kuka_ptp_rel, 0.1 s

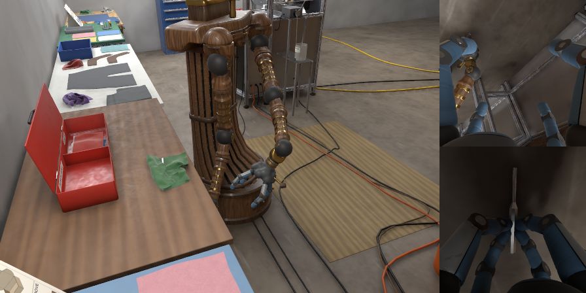R joints 87 -10 -5 53 -1 -43 -79, 124 -453 50, 0 0 -100, 100 -4 0, 11, tips 0 -14 176, 16 3 177, 3 16 177, -14 -3 177. L joints -49 60 -34 26 65 -74 -170, 406 -545 594, -44 -39 -81, 70 -72 -2, 160, tips 0 89 179, 90 0 179, 0 -90 179, -90 0 179. Torso joints 135. Base. Camera 958 -1677 1599, -46 73 -51, 86 51 -3

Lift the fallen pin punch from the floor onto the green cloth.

R: PTP_REL {A1 -0.11, A2 -0.47, A3 0.03, A4 1.13, A5 -0.03, A6 -0.66, A7 0.08}
R: GRIP(0.0)
L: GRIP(159.5)
